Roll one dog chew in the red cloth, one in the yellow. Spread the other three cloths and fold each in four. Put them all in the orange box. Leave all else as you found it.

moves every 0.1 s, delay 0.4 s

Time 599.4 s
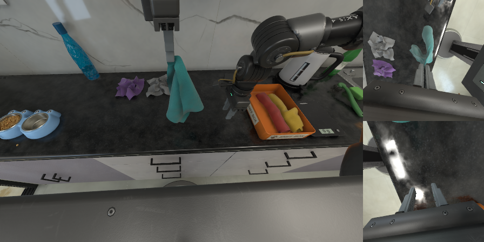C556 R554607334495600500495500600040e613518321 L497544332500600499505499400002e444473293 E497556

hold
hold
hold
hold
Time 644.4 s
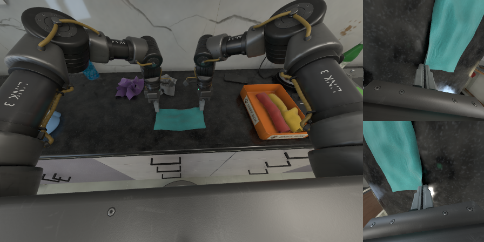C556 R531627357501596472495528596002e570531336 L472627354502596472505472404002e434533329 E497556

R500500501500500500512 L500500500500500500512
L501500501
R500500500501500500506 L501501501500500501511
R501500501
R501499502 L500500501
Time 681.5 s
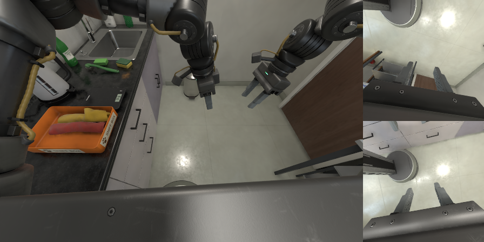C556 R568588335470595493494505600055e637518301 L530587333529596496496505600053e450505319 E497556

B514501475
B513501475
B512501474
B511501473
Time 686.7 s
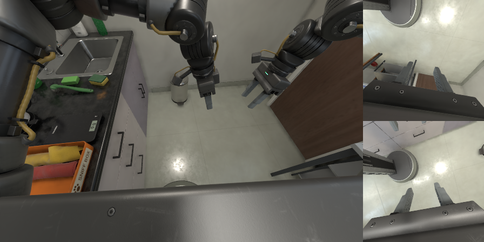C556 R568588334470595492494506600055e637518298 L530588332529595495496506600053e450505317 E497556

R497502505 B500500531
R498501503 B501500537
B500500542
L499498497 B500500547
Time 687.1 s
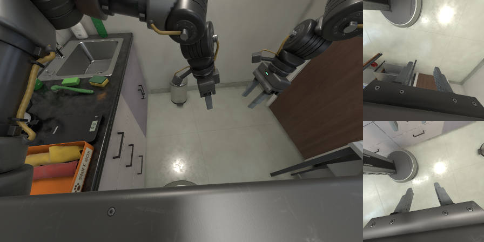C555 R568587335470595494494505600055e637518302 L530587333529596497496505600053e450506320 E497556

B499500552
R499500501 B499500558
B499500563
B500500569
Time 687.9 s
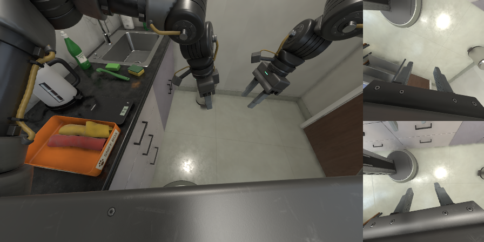C556 R568588335470595493494505600055e637518301 L530587333529596496496505600053e450505319 E497556

B499500585
B499500587
B499500589
B499500590
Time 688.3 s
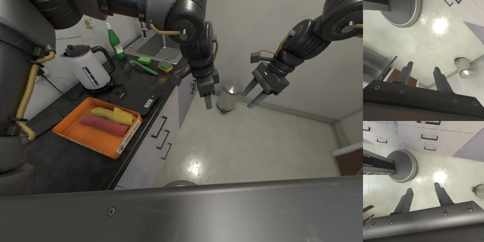C556 R568588335470595493494505600055e637518301 L530587333529596496496505600053e449505319 E497556

B500500590
B499500589
B499500589
B499500587
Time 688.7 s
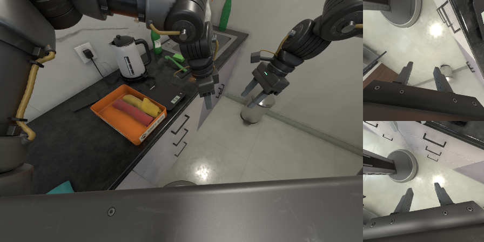C556 R568588335470595493494505600055e637518301 L530587333529595496496505600053e450505319 E497556

R500499499 B500500587
B499500583
B499500580
B499501577
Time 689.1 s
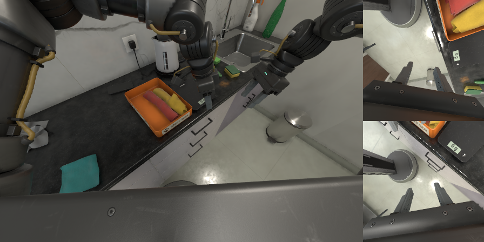C556 R568588335470595493494505600055e637518301 L530587333529595496496505600053e449505319 E497556

B500501573
B500501569
B500501564
B499501559
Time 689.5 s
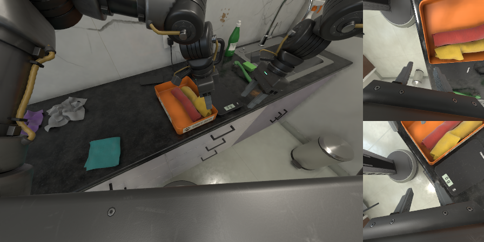C556 R568588335470595493494505600055e637518301 L530587333529595496496505600053e450505319 E497556

R501500499 B499501552
B499501547
B500501542
L501500500 B500501535
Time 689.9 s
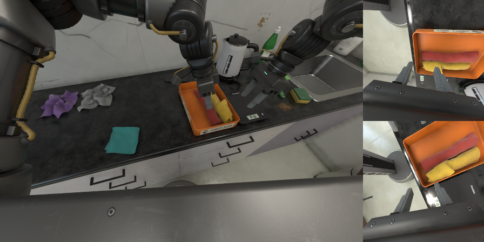C556 R568588335470595493494506600055e637518301 L530587333530595496496505600053e450505319 E497556

B500501529
B499501521
R501499498 B499501515
R502499498 B499501509
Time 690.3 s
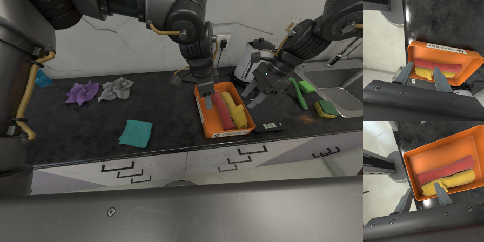C556 R568588335470595493494505600055e637518301 L530587333530595496496505600053e450505319 E497556

L501500499
hold
hold
hold
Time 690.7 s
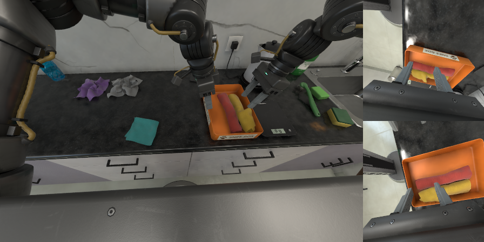C556 R568587335470595493494505600055e638518301 L530587333530595496496505600053e450505319 E497556

hold
R487502500500501500500 L489502500 B500500500
R474505500501501500497 L478505501501501500500
R462507500501502500500 L468507503501502500500
R456506500501502500500 L464507503501502500497
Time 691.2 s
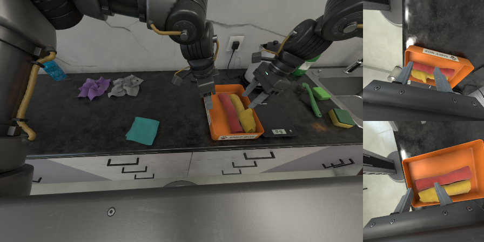C556 R568588335470595493494505600055e638518301 L530587333529595496496505600053e450505319 E497556

R454506500501502500500 L462507503500502500500
R452507500502502500497e465495527 L461508502500502500495
R450508500502503500500e461495527 L459509503501502500500
R448508501502503500500e457496527 L457509503501502500500
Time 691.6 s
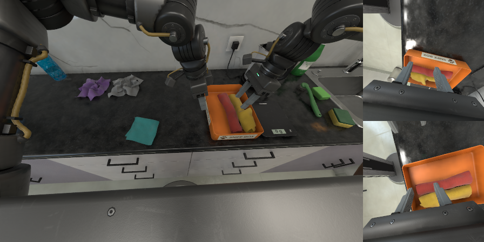C556 R558589335470595495496504600052e631518308 L522589333529596497498504600053e440506320 E497556

R446509501502503500500e454499527 L455509503501503500500
R446509500501503500497e452500525 L456510503501503500497
R447510500501503500500e451502523 L457511503
R448510500501503501500e450504520 L457511503501502501500
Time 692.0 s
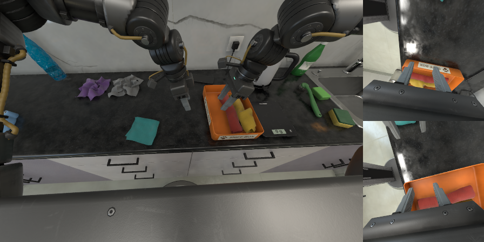C556 R539592335471596498500502600049e615516319 L506592335530595497500503600048e425508320 E497556

R450511500501503501500e451503516 L458511503501503501500
R452511500501503500500e452505514 L459511503501503500500
R456512501501503500500e455507511 L461512503501503500500
R459512501500503500500 L463513504501503500500
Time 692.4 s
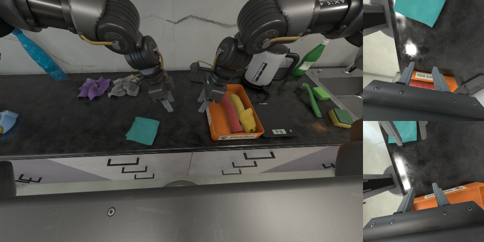C556 R518596335471596500504501600046e596517328 L489596336530595497503502600045e411510317 E497556

R463515500499503500500 L466515504500503501500
R464517500499503500500 L468517504499504500500
R465520500498504500500 L468520504498504500500
R466522501498504500500 L468523504498505500500
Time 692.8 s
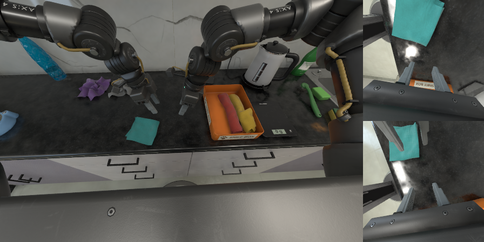C556 R500601335471596502508500600046e578519333 L474601337530595498508500600045e398513314 E497556

R468523501497504500500 L469523504497505500500e487511496
R471522501497504500500 L472522504497505500500
R476519500 L477519504497504500500
R481515500498503500500 L482515502497503500500
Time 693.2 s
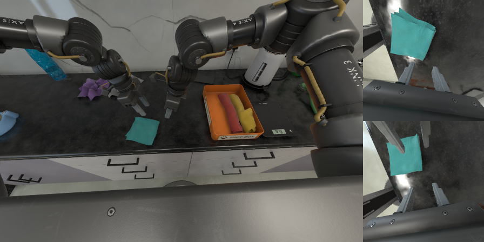C556 R486608335472596501513502599046e563526335 L461608339529595495513502599045e390519311 E497556

R489509500 L490509501
L496503500
L500500500
hold
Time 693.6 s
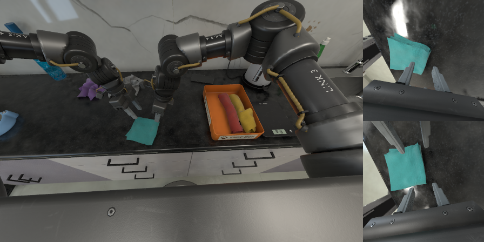C556 R475616336472596499517506598046e552532335 L450616340529595489519506598045e387523310 E497556

hold
hold
R499505498 L501505498
R498511496500500501500e497504500 L503511496
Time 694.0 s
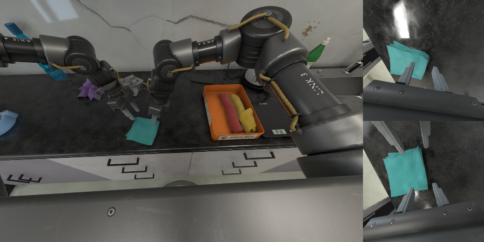C556 R473618336472596499518507598046e551533335 L448618340529595488520507598045e386523310 E497556

R498515495e498509501 L503515494
R498515496501499501500e498509501 L502516495
R499514497 L501514496501500500500
R499512498501500500500 L501511498
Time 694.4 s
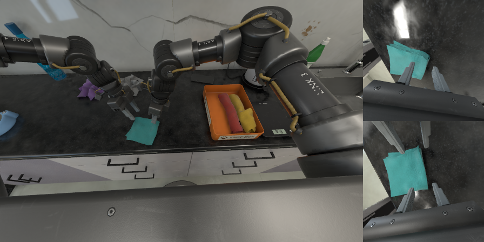C556 R473619335472596499518507598046e551534335 L449619340529595488520507598045e386525311 E497556

R499509499 L501509499501500500500
R500507499501500500500 L501507500501500500500
R500504499501500500500
L500501499501500500500
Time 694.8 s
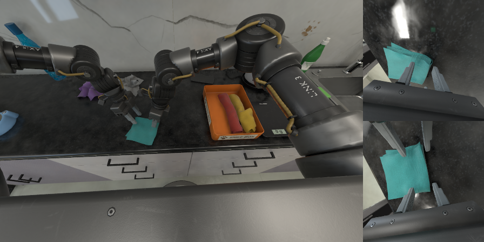C556 R472625334471596499518506598046e550538335 L449625338529595488520506598045e386528312 E497556

R500500500
hold
hold
hold
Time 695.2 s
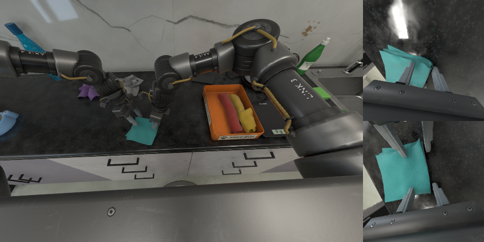C556 R472627334471596500518505598046e549539335 L449627338529595489520505598045e386529312 E497556

hold
R500501500 L501501500
L501502500
R499502500 L501503500
R499503500 L501503500
R499503499 L501503499
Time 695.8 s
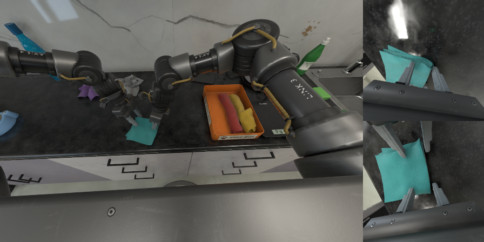C556 R472627334471596500518505598046e549539335 L449627338529595490520505598045e386529312 E497556

R500503500500500500493 L501503499500500500493
R500501500
hold
hold
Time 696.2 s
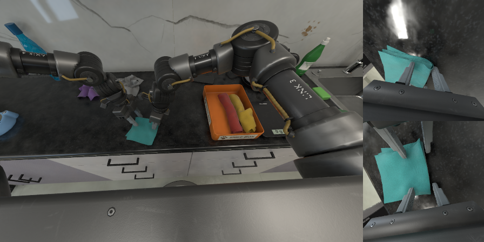C556 R472628334471596500518505598046e549540335 L450628338529595490520505598045e386530312 E497556

R499501500
R499502500
R499503500500500500494 L501503500500500500494
hold
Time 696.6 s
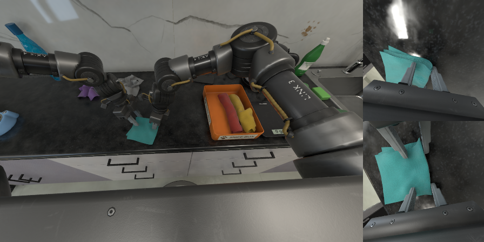C556 R471629334471596500518505598039e549540335 L450628338529595489520505598038e386530313 E497556

R500503501
hold
R500503501500500500494 L500503501501500500494
hold
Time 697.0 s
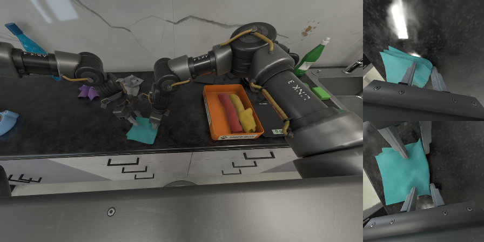C556 R471629334471596500518505598033e549541336 L450628338529595489520505598038e387530313 E497556

R500503501501500500494 L500503501500500500494
hold
R500504501500500500493 L499503501500500500494
hold
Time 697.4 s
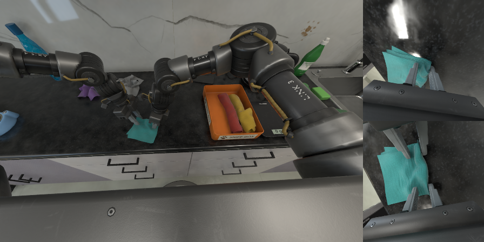C556 R471629334471596500518505598027e549541336 L450628338529595489520505598027e387530313 E497556

R501503501500500499492 L499503500500500500492
R500503501501500499492 L499503500500500500492
L499504500
hold
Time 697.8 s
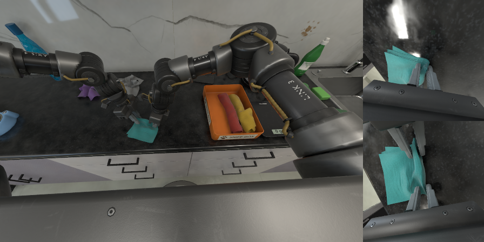C556 R471629334470596500518505598016e549541336 L450628338529595489520505598016e387530313 E497556

hold
L499503500
hold
hold
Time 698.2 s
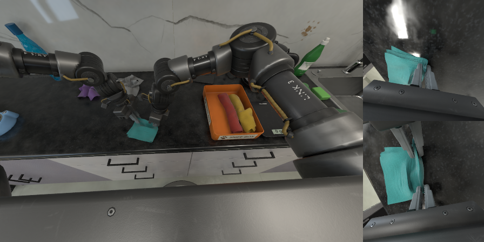C556 R471629334471596501518505598008e548541336 L450628338529595489520505598009e387530313 E497556

hold
hold
L499504499
hold
hold
L499503500
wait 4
L499504499
hold
hold
L499503500
hold
R500504501
hold
R501503501
L499504499
hold
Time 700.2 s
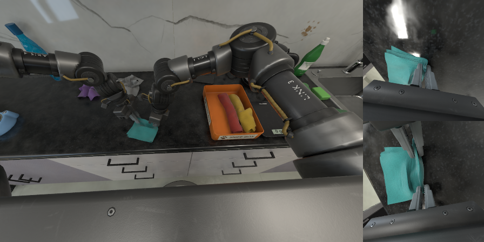C556 R471629334471596501518505598008e548541335 L450628338529595490520505598009e387530313 E497556

R500504501
L499503500
hold
R501503501
L499504499
hold
R500504501
L499503500
hold
R501503500 L499504500
hold
R501504501
hold
L499503500
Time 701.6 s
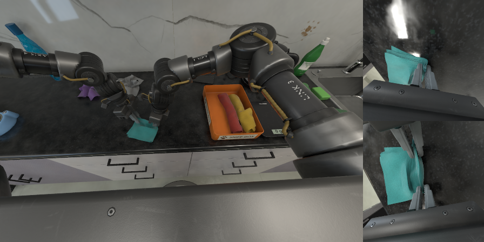C556 R471629334471596501518505598008e548541336 L450628338529595490520505598009e387530313 E497556

hold
hold
L499504499
hold
hold
L499503500
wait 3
R501503501 L499504500
hold
hold
R501498500 L499499499
R501493500 L499494498
R501487500500500499495 L500488497501499500500
R501483499 L500484497501499500495
R502481498 L500481497
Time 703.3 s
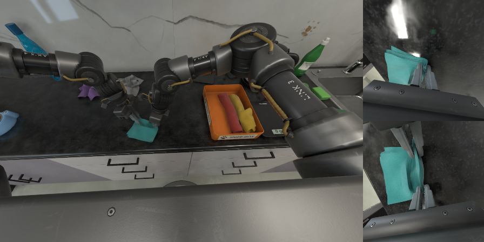C556 R471628334471596501518505598007e549540336 L450628338529595489520505598008e386530313 E497556

R502479498501499500500 L500480498
R502480499 L500480499500499500500
R502479499 L501479499501499500500
R504478500501499500500 L502478499501498500500
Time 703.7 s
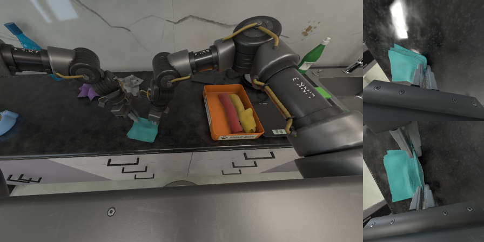C556 R471622333472596501518504598004e549536335 L450622337529595490519504598007e385527311 E497556

R506476501 L504476501502498500500
R509474504502498500500e510476496 L507474502502497500500
R512472506502498500500e513475496 L511472503503497501500
R514472506503497500500 L512472503503496501500
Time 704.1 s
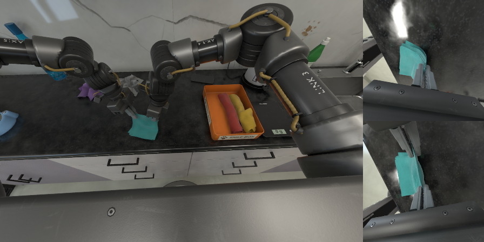C556 R472614333471596502517503599004e551530334 L451614336529595492518503598005e384522308 E497556

R514474506503497500500 L513473504503496501500
R513477505503497499500 L511477503502497500500
R510482504502498499500 L509482503502498500500e506486497
R506489503 L504489502
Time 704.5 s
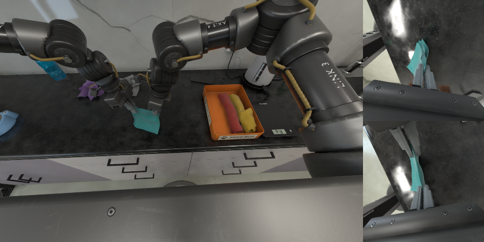C556 R476604335471596504514500599004e556522333 L454604337529596497514499599005e385516306 E497556

hold
R501500500 L500500500500499500500
hold
hold
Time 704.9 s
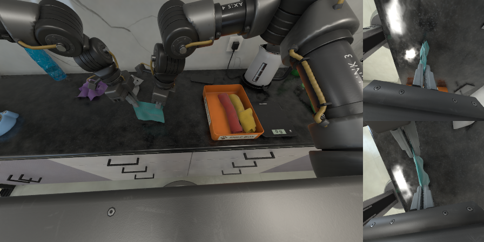C556 R480596337471596506511497599004e560517332 L458596339529596500511497599005e387510306 E497556

L499500500
hold
hold
hold
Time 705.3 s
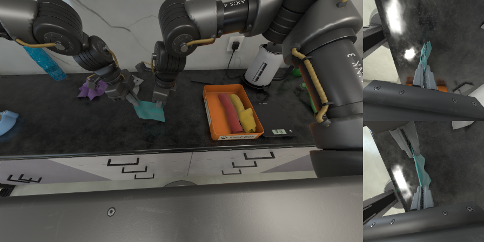C556 R480596337471596506511497599004e560516332 L458596338529596500510497599005e388510305 E497556

hold
hold
hold
hold
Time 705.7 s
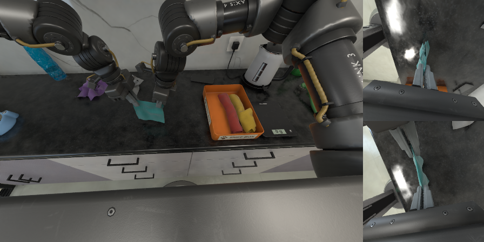C556 R480596337471596506511497599004e560516332 L458596338529596500510497599005e387510305 E497556

hold
hold
hold
hold
